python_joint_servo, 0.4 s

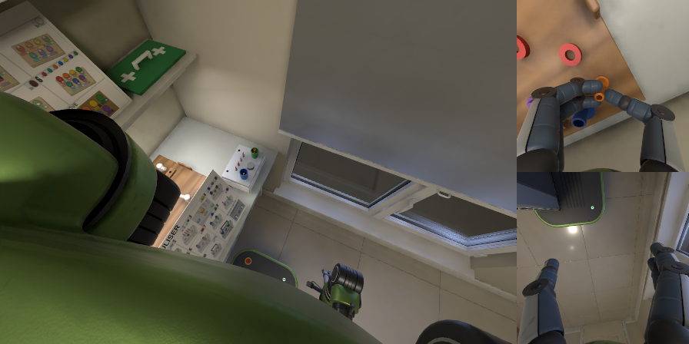R joints -1 -38 112 0 -108 0, 151 -219 70, 11 0 -99, 99 0 11, 126, tips 0 -75 146, 12 74 147, -12 74 147. L joints 97 25 44 -40 -44 -114, -32 759 36, 0 0 -100, -76 64 0, 1, tips 0 9 129, 12 -9 131, -12 -8 130. Torso joints 784. Base. Head 25 62. Camera 88 29 991, 43 20 -88, 42 -91 0
right.servo_j([-0.009, -0.665, 1.962, 0.003, -1.887, 0.005])
right.gripper.move(0.126)
right.move_thumb(0.000, -0.075, 0.146)
right.move_index(0.012, 0.074, 0.147)
right.move_middle(-0.012, 0.074, 0.147)
left.servo_j([1.686, 0.431, 0.760, -0.693, -0.768, -1.982])
left.gripper.move(0.001)
left.move_thumb(0.000, 0.009, 0.129)
left.move_index(0.012, -0.009, 0.131)
left.move_middle(-0.012, -0.008, 0.130)
torso.move(0.784)
base.move(0.000, 0.000, 0.000)
head.move(0.436, 1.082)

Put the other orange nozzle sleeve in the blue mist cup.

left.servo_j([1.600, 0.395, 0.969, -0.660, -1.076, -2.077])
left.gripper.move(0.000)
left.move_thumb(0.000, 0.008, 0.128)
left.move_index(0.012, -0.007, 0.130)
head.move(0.437, 1.082)
